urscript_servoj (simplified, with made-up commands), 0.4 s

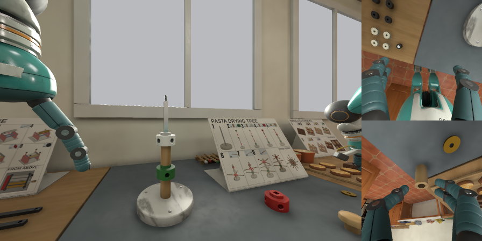R joints 36 116 -69 89 -87 70 -145, 169 -744 77, -35 -35 -87, 71 -70 -1, 53, tips 0 -35 145, 12 34 146, -12 34 147. L joints 101 47 -70 102 -78 93 -13, 418 64 192, 0 0 -100, 0 -100 0, 126, tips 0 75 145, 12 -74 147, -12 -74 147. Torso joints 485. Base. Head -31 0. Camera 186 -46 254, 86 -51 0, -51 -86 0
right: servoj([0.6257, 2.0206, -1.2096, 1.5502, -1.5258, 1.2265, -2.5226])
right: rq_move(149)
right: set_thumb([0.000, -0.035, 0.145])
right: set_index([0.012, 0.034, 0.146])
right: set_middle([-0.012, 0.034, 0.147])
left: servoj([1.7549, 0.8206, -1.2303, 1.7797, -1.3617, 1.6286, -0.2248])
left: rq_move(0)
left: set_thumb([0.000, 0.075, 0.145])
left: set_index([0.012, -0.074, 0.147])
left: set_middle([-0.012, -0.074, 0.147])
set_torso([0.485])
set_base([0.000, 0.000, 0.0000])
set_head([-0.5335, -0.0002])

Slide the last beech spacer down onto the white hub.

right: servoj([0.5935, 1.9811, -1.2372, 1.5283, -1.5405, 1.1642, -2.5063])
right: rq_move(212)
right: set_thumb([0.000, -0.020, 0.145])
right: set_index([0.012, 0.020, 0.146])
right: set_middle([-0.012, 0.020, 0.147])
